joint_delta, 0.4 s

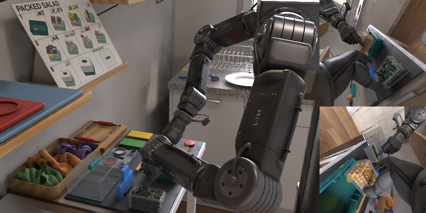R joints 65 42 -119 116 1 -32 31, 378 -59 106, 42 -4 -91, 8 100 0, 34, tips 13 7 105, 12 70 105, 6 38 52, -9 36 47, -18 35 43. L joints 8 44 -44 110 58 -43 -67, 394 116 96, 40 -4 -91, 7 100 -2, 44, tips 13 -1 105, 13 -78 105, 5 -37 63, -9 -33 55, -18 -33 50. Torso joints 937. Base. Camera 159 960 684, 22 -90 -37, -97 -23 1

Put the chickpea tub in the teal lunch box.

R501500500501501499500485t500524496i502476496m500500500r500500500l500500500 L499499494499486504489500t499500499i500500500m500500500r500500500l500500500 B500500500
